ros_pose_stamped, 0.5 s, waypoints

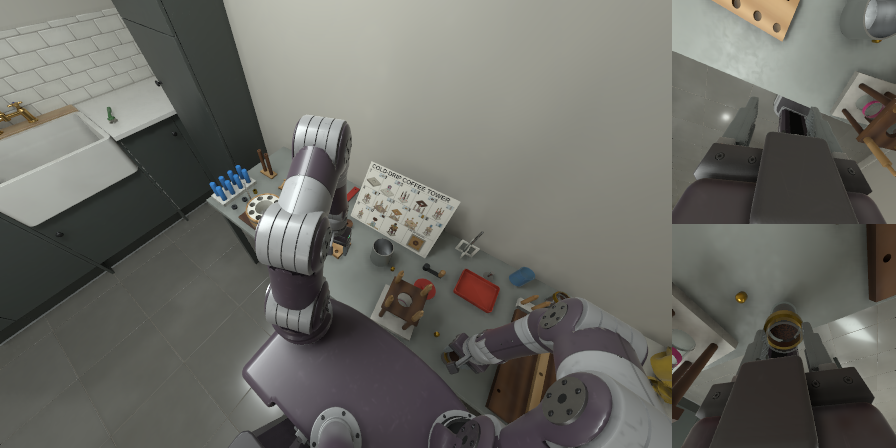R 312 -209 99, 0 0 -100, -22 -98 0, 49. L 320 305 246, 1 1 -100, 26 -97 0, 70. Base. Head 39 54. Camera 0 46 970, 45 36 -81, 63 -78 0
right_pose: {position: {x: 0.3121, y: -0.2087, z: 0.0987}, orientation: {x: 0.994, y: -0.111, z: -0.002, w: 0.001}}
right_gripper: {position: 0.0495}
left_pose: {position: {x: 0.3196, y: 0.3051, z: 0.2459}, orientation: {x: -0.991, y: -0.132, z: -0.003, w: 0.002}}
left_gripper: {position: 0.0695}
base: {forward: 0.0000, left: 0.0000, turn_left: 0.000}
head: {pan: 0.676, tilt: 0.951}

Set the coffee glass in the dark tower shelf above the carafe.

right_pose: {position: {x: 0.3255, y: -0.1380, z: 0.2892}, orientation: {x: 0.994, y: -0.111, z: -0.001, w: 0.001}}
right_gripper: {position: 0.0464}
left_pose: {position: {x: 0.3190, y: 0.3053, z: 0.2460}, orientation: {x: -0.991, y: -0.132, z: -0.004, w: 0.001}}
base: {forward: 0.0000, left: 0.0002, turn_left: 0.000}
head: {pan: 0.674, tilt: 0.952}
